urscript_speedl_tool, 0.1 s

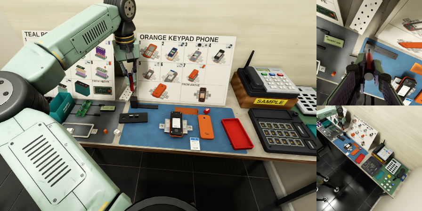R -110 361 512, 0 100 0, 95 0 31, 12. Base. Head 4 45. Camera 1319, 0 71 70, 100 0 0

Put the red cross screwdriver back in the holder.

speedl(in_tool([-0.004, 0.000, 0.015, 0.00, 0.00, 0.00]), a=5)
rq_move(255)
set_base([0.000, 0.000, 0.00])
set_head([0.00, 0.00])
